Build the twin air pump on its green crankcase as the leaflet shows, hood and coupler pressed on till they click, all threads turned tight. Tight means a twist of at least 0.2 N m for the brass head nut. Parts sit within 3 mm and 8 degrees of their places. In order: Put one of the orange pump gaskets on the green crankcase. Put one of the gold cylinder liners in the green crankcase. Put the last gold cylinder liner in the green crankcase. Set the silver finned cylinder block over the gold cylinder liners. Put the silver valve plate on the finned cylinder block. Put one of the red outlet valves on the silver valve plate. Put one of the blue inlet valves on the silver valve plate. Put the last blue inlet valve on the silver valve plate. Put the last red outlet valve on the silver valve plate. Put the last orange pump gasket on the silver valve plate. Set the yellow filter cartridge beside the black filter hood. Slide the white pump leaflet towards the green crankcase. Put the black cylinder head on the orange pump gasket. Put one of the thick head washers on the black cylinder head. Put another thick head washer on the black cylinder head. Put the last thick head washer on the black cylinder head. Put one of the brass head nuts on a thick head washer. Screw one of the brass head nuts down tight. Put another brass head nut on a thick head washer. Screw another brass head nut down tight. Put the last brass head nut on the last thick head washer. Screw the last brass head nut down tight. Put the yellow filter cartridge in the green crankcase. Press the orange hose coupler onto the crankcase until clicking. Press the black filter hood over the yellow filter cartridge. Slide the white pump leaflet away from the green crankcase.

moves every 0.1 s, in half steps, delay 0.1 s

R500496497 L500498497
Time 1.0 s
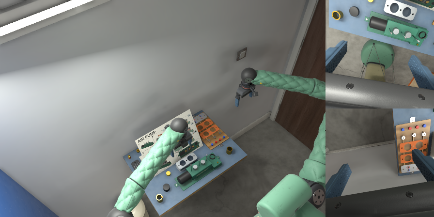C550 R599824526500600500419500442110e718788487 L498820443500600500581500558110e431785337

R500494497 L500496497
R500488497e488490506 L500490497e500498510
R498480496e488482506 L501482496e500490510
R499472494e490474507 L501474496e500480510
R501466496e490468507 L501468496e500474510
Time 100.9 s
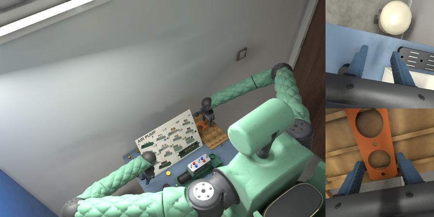C550 R546905547500600500447500585059e653781537 L438881428477596486447500585041e387771343

R503500499
R503496499500500500497
hold
R501498498500500500497
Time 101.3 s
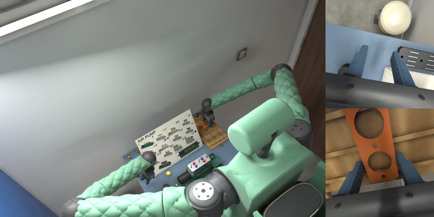C550 R546906547500600500447500585057e653781537 L438881428477596486447500585041e387771343

R501498498500500500497
hold
R501498498500498500497
hold
R501498498500500500500
hold
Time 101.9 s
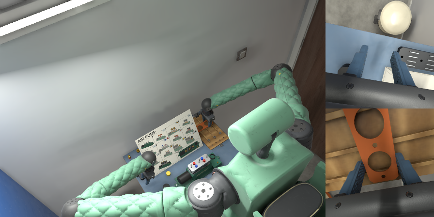C550 R546906547500600500446500584055e653781537 L438881428477596486447500585041e387771343

hold
R503482499
R504468498
R513462487
R529464471
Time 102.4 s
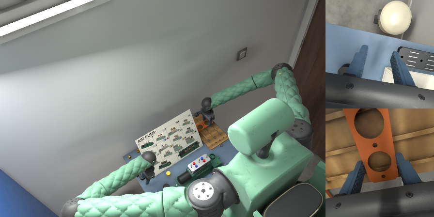C550 R546903547500600500446500584055e654780537 L438881428477596486447500585041e387771343

R548466450e538480494
R562468433
R564468423
R558466414
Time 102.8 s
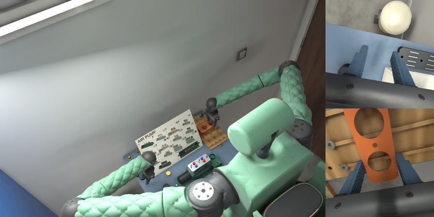C550 R555896538500600500446500584055e664775535 L438881428477596486447500585041e387771343

R535460405e530488491
R507458401
R478454401
R462456407
